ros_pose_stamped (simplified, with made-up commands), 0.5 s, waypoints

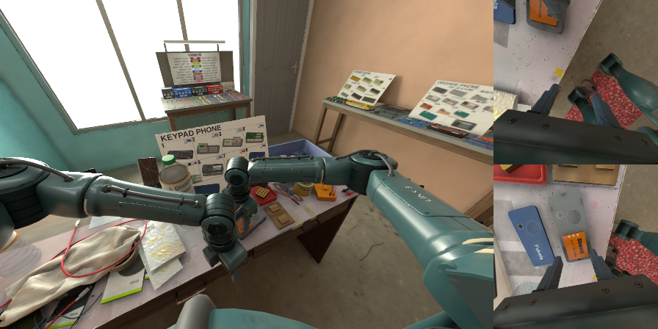R 444 -79 56, 0 1 -100, -87 -49 0, 51. L 319 -18 62, 0 0 -100, -88 -48 0, 64. Base. Head -14 36. Camera 114 -21 530, 78 -20 -59, -24 -97 0
right_pose: {position: {x: 0.4437, y: -0.0792, z: 0.0557}, orientation: {x: -0.864, y: 0.504, z: 0.004, w: 0.002}}
right_gripper: {position: 0.0510}
left_pose: {position: {x: 0.3190, y: -0.0182, z: 0.0621}, orientation: {x: -0.860, y: 0.511, z: 0.002, w: 0.000}}
left_gripper: {position: 0.0640}
base: {forward: 0.0000, left: 0.0000, turn_left: 0.000}
head: {pan: -0.246, tilt: 0.628}

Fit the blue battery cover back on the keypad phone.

right_pose: {position: {x: 0.5367, y: -0.0721, z: 0.0447}, orientation: {x: -0.864, y: 0.504, z: 0.003, w: 0.006}}
right_gripper: {position: 0.0756}
base: {forward: 0.0001, left: 0.0001, turn_left: 0.000}
